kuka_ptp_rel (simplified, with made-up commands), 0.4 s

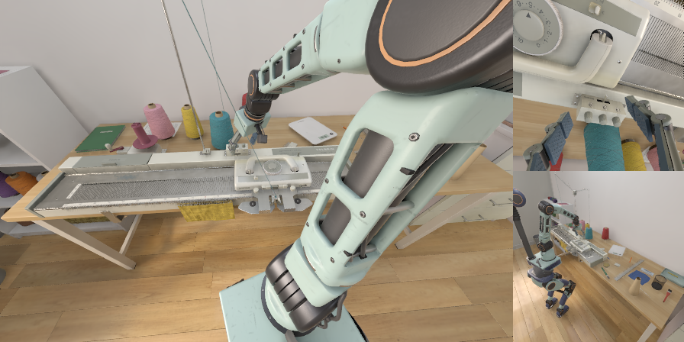R joints 80 12 75 118 -3 36 -22, 510 -40 114, 40 11 -91, -29 96 -1, 87. Torso joints 249. Base. Camera -5 106 526, 64 -25 -72, -36 -93 0

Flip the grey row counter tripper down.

PTP_REL {A1 -3.65, A2 0.67, A3 -5.04, A4 -3.91, A5 -3.26, A6 8.06, A7 3.67}
GRIP(47.4)
